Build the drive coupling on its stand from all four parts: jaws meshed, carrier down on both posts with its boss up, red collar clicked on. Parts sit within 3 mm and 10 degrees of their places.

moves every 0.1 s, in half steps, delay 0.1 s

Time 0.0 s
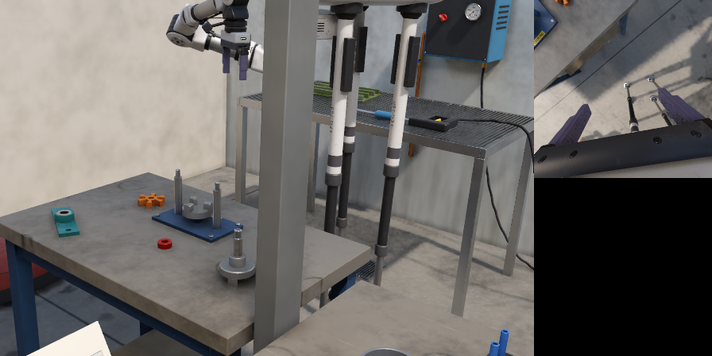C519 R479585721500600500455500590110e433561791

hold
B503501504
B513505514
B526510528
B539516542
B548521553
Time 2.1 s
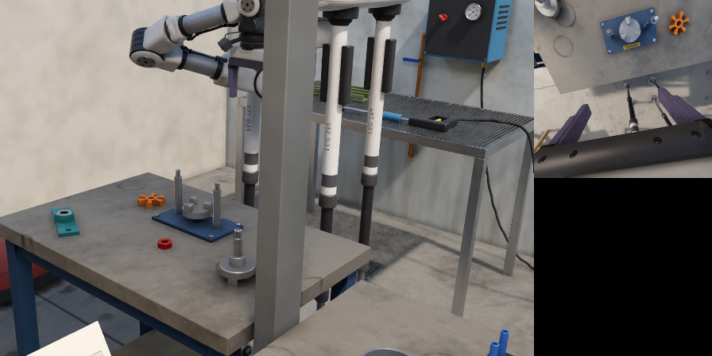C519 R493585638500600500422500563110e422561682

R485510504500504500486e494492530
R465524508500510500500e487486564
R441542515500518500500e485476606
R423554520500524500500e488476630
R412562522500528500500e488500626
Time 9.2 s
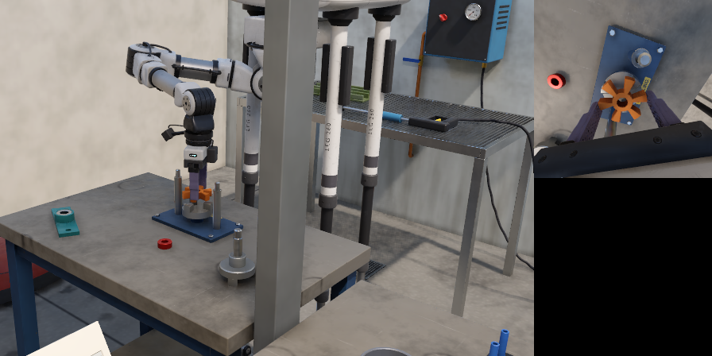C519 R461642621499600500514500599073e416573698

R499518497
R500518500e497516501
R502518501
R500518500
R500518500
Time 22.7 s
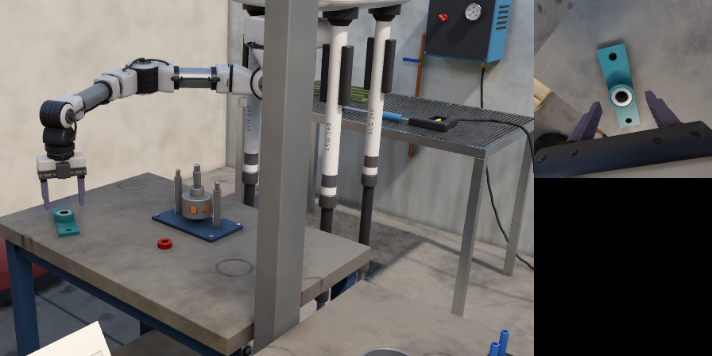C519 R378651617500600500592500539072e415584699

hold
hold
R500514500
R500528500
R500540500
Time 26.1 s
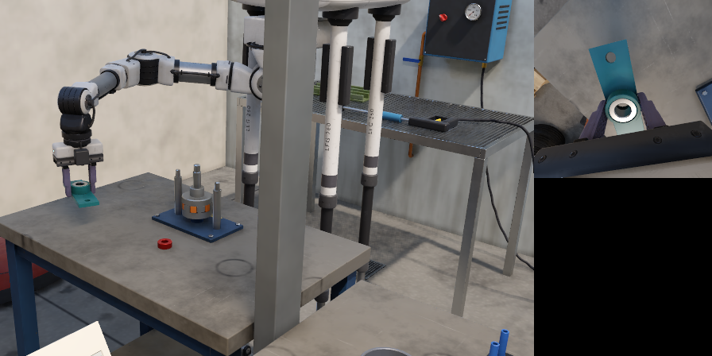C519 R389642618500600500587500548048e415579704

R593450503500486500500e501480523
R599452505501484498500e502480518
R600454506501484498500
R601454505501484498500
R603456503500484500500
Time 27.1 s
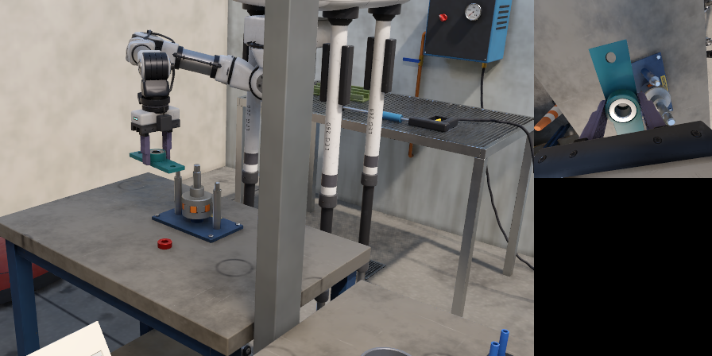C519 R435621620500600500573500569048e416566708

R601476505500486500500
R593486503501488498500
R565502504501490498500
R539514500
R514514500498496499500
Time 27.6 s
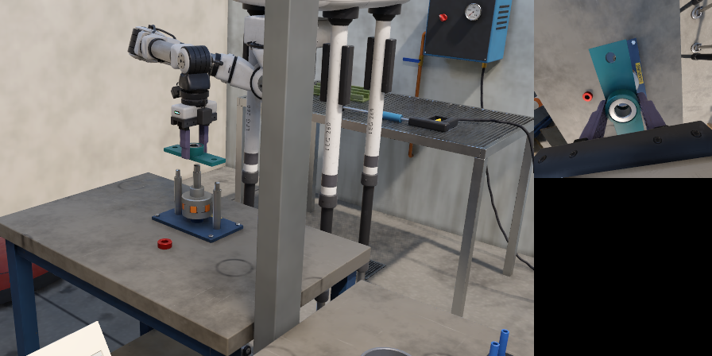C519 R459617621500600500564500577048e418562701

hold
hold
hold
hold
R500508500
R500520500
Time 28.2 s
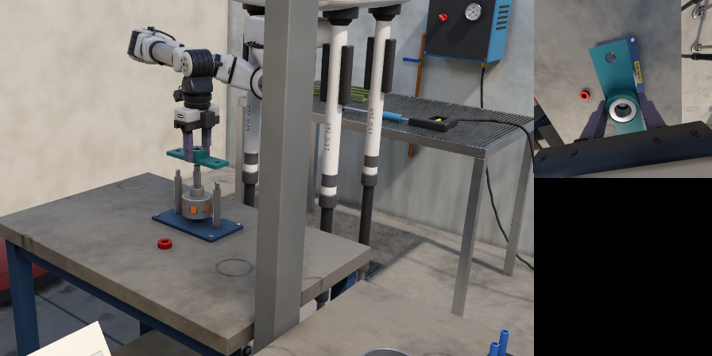C519 R460619621500600500563500578048e417563700

R500530500
R500530500
R500530500
R500528500
R500530500
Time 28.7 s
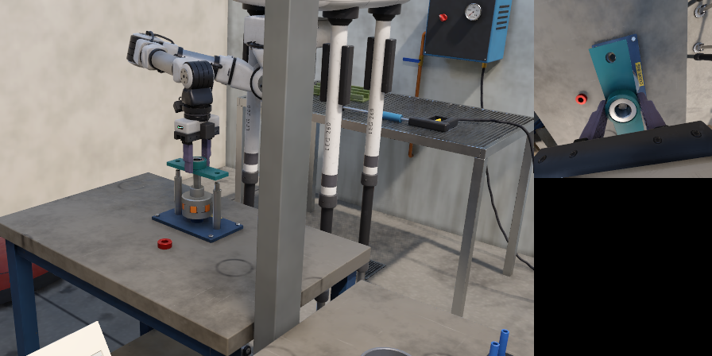C519 R460627621500600500563500578048e417566700

R502530501
R502528501
R502524501
R500516500
hold
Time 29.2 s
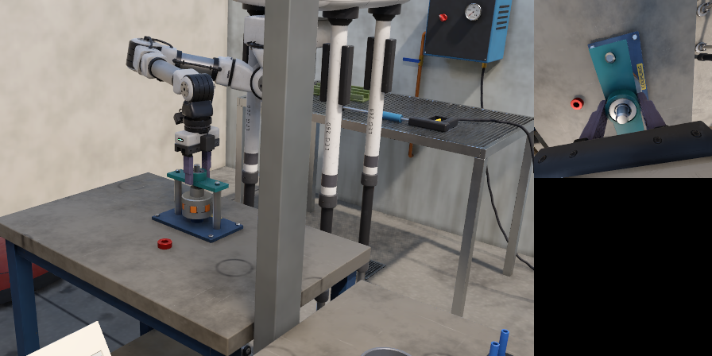C519 R460634621500600500563500578048e416569699

hold
R500502500500500500516
hold
hold
R500500500
hold
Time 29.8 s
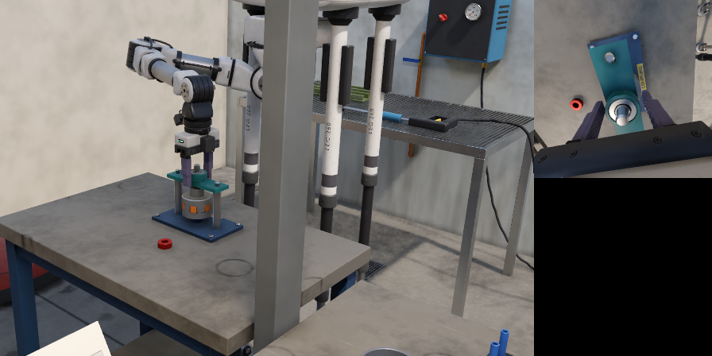C519 R460634621500600500563500578064e416570699

hold
hold
R500480500
R498458499
R496434492
R491428484502500501492
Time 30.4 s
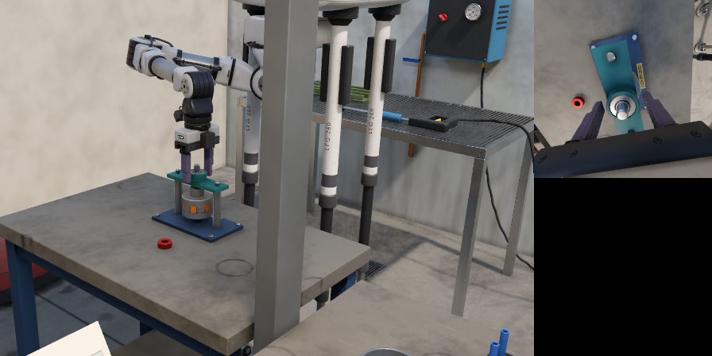C519 R460630621500600500563500578064e416568700

R481440460
R470464438
R459496415
R454520405
R456546406
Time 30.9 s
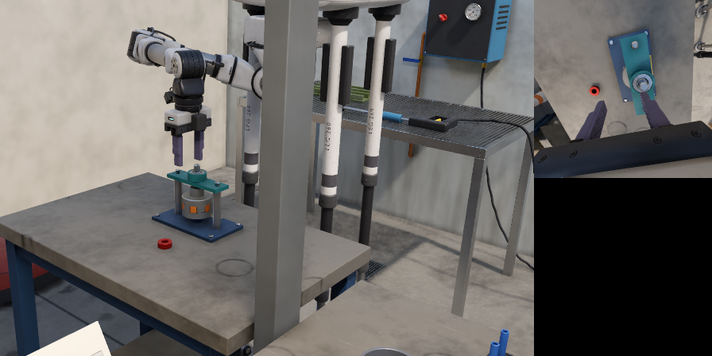C519 R455619609500600501563500578056e419563692

R460566414
R467588431
R475602449
R483610464
R489610478
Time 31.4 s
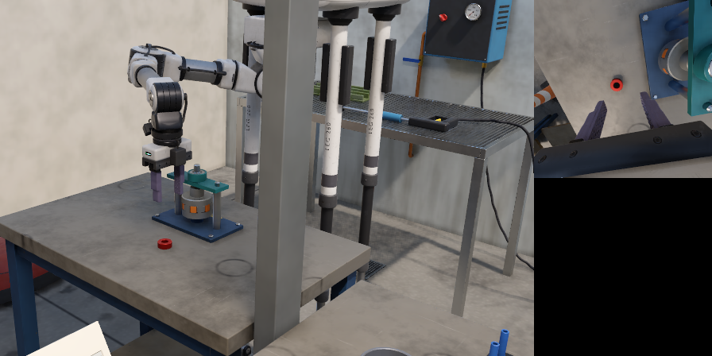C519 R446635590500600501563499578056e421573676

R495592489
R499566497
R500534500
hold
hold
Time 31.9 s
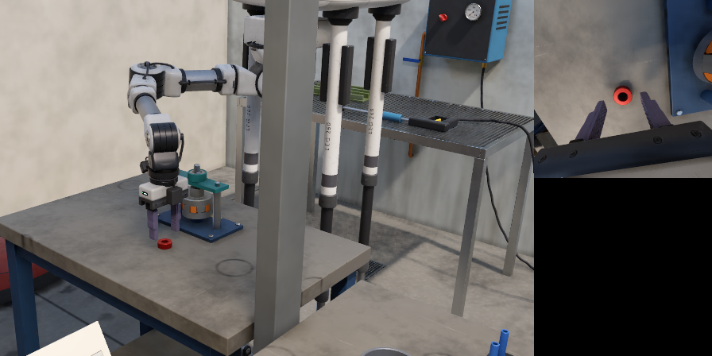C519 R444655587500600500563500578056e422583673

hold
hold
R500514500
R500528500
R500534500
R500528500
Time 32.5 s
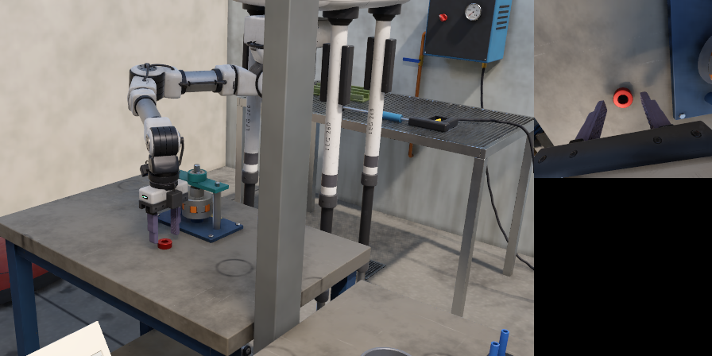C519 R444658587500600500563500578056e422584673

R500516500
hold
hold
R502500501500500500467
R500502500
R500502500
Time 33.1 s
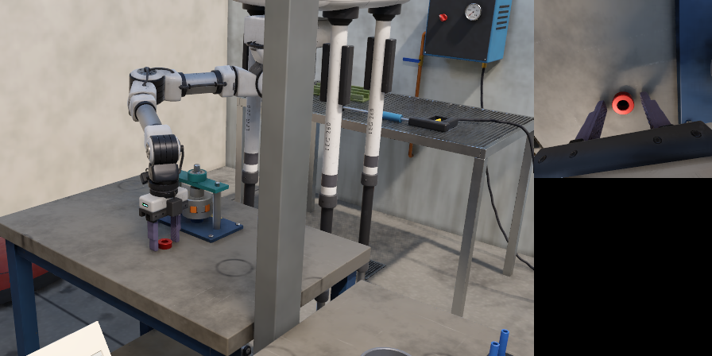C519 R444662587500600500563500578056e422586673

hold
hold
hold
hold
hold
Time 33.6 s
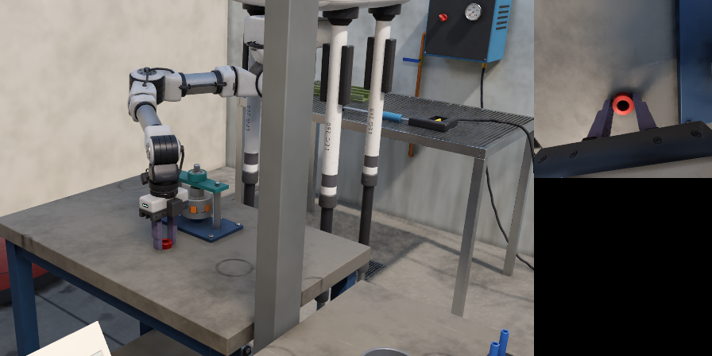C519 R444662587500600500563500578032e422586672

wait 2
R500482500
R500460500
R501430506
R505414511
R507422515e495468518
R507444515e496480512
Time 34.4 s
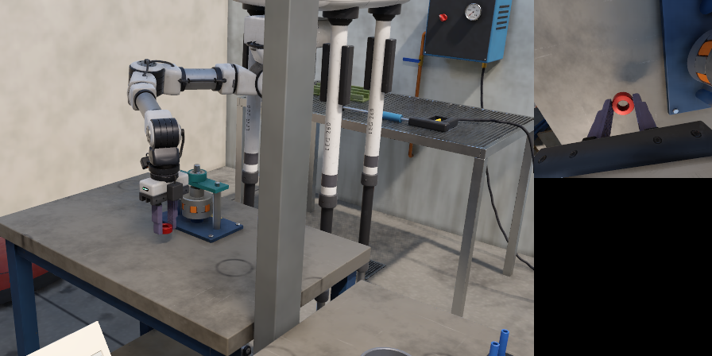C519 R444650588499600500563500578032e421580674

R503472509e498492506
Re499490504
R500500500
hold
hold
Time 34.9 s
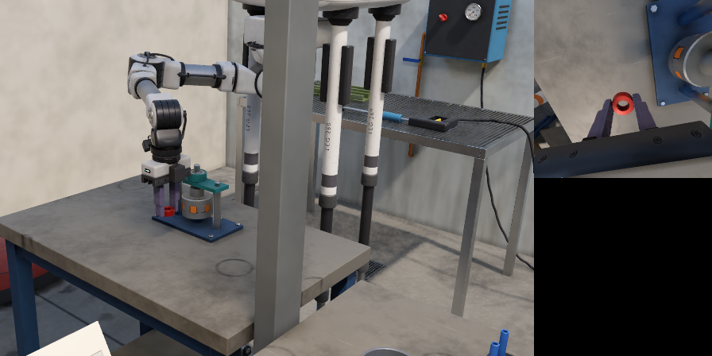C519 R445642590500600500563500578032e421577676

R502484501
R502464504
R507438515
R512422528
R522420549
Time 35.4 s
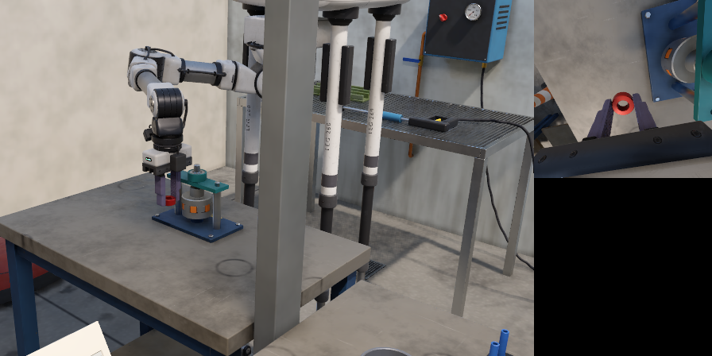C519 R446636591500600500563500578032e421573677

R532430566
R536446581
R540458586501500498500
R542472587
R539482581
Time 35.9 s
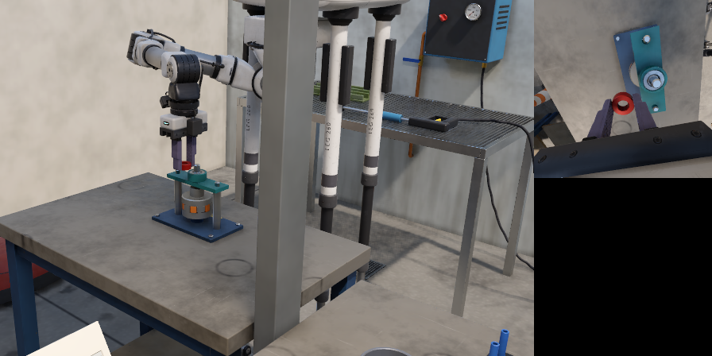C519 R455619610499600499563501578032e419564691

R528496561
R517508539
R507510517
hold
R502500501
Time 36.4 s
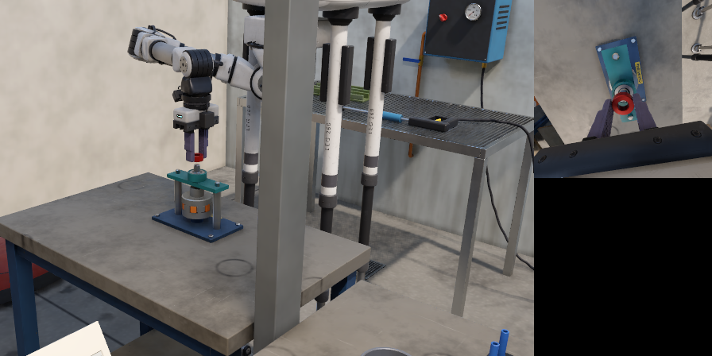C519 R460619621500600500563500578032e418562700

hold
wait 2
R500508500
R500516500
R500522500
R500520500
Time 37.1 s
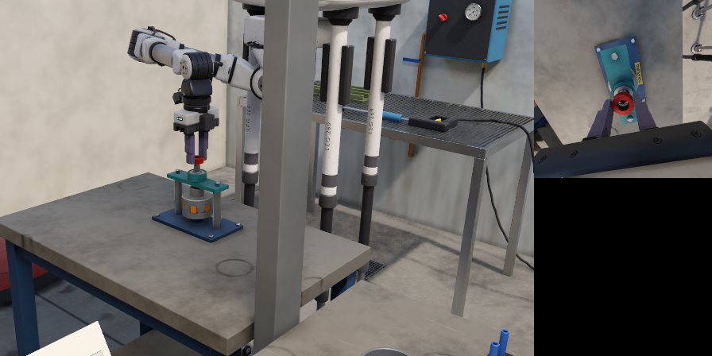C519 R460621621500600500563500578032e418563700

R500520500
R500520500
R500520500
R500520500
hold
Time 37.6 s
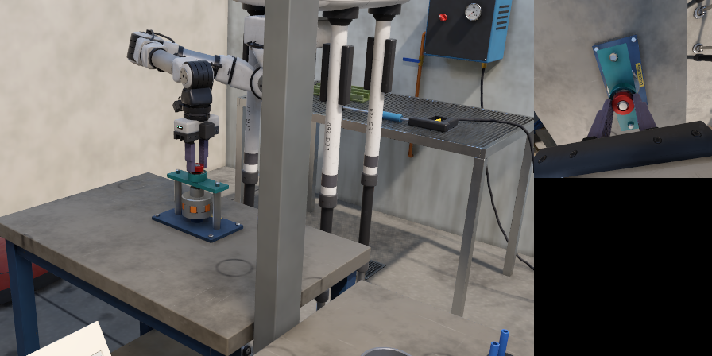C519 R460626621500600500563500578032e417565700

hold
R500504500
R500500500
R500496500
R500492500
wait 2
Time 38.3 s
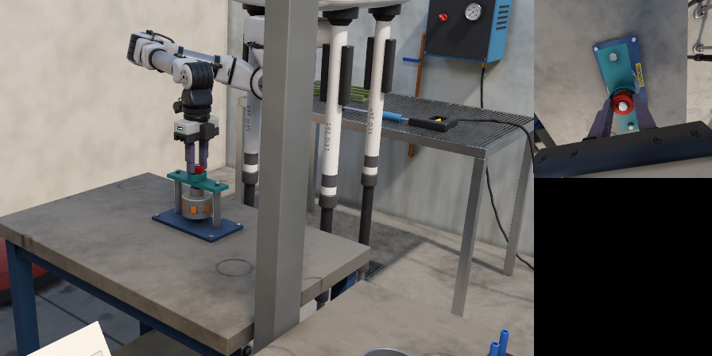C519 R460626621500600500563500578032e417565700

hold
R500500500
R500504500500500500524
hold
hold
hold
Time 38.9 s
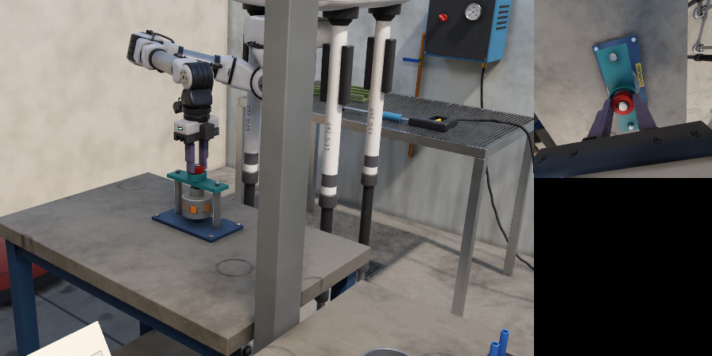C519 R460626621500600500563500578032e417565700

hold
hold
R500498500
R500482500
R502460501
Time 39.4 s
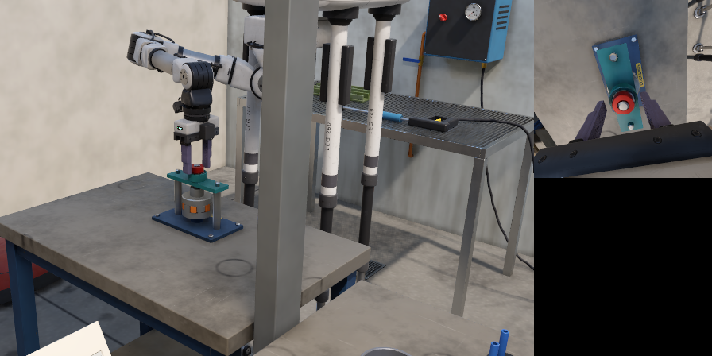C519 R460626621500600500563500578056e417565700

R504430508
R509410518
R517404536e509462528
R523412548
R523434548
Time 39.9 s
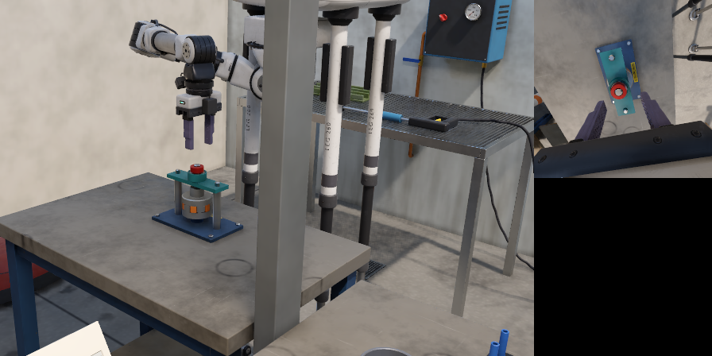C519 R462609625500600500563500578056e419557703

R518456537
R510480521
R504492508
hold
hold
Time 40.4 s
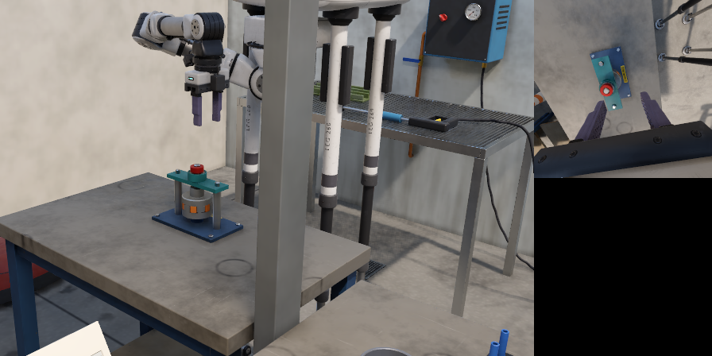C519 R466599632500600500563500578056e420553709

hold
hold
hold
hold
hold
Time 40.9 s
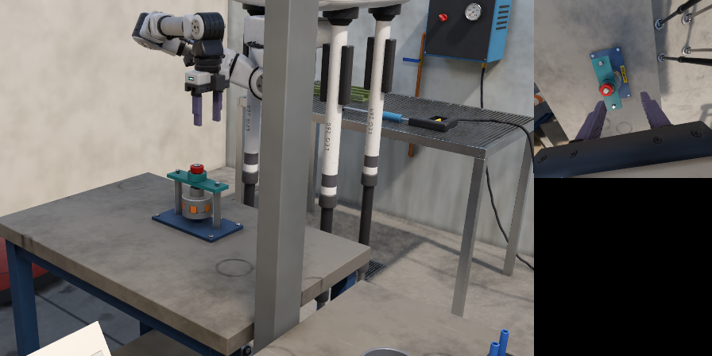C519 R466599632500600500563500578056e420553709

hold
hold
hold
hold
hold
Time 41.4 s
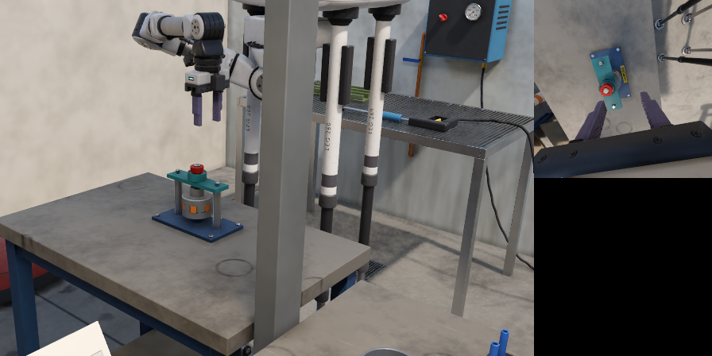C519 R466599632500600500563500578056e420553709

done
